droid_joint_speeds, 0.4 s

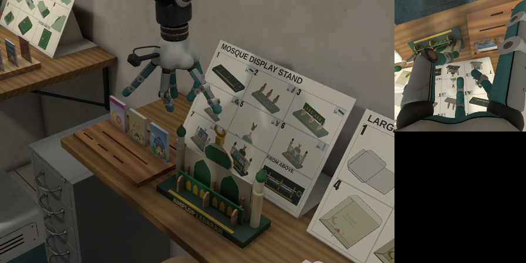R joints -6 20 102 -4 57 -15, 582 37 231, 1 -6 -100, 92 39 -1, 51, tips 0 -34 147, 111 -36 131, 19 27 146, -19 27 146, -113 -36 129. Torso joints 702. Base. Camera -108 -725 811, 59 59 -54, 73 -69 4

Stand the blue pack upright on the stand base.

[-0.23, 0.00, 0.15, -0.27, -0.28, -0.81, 0.49, 0.000, -0.024, 0.000, 0.000, 0.000, 0.000, 0.014, 0.018, 0.000, -0.014, 0.020, 0.000, 0.000, 0.000, 0.000, 0.000, 0.000, 0.000, 0.000]
